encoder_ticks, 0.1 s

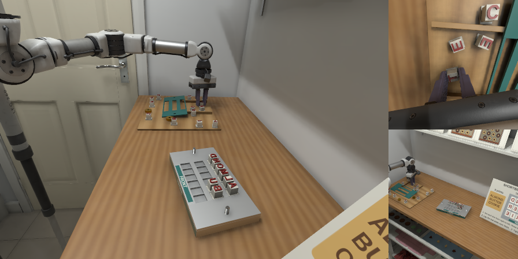R joints -52 96 94 71 83 88 64, 843 178 28, 0 0 -100, -99 -13 0, 22. Torso joints 628. Base. Camera 571 -640 329, 26 85 -45, 96 -26 5
1461,3136,3122,2851,2998,3047,2777,22,628,0,0,2048

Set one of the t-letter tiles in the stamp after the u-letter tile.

1461,3136,3122,2851,2997,3047,2777,0,628,0,0,2048
